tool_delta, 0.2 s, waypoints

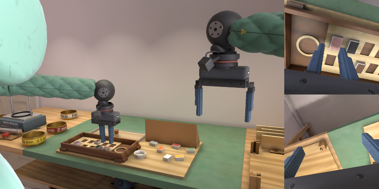R 200 170 583, 0 100 0, -84 0 55, 110. L -155 367 919, 0 100 1, -91 0 41, 27. Camera 437, -1 19 98, 100 3 0

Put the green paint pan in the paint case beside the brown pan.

R500499500500500500500 L483455486500497494515
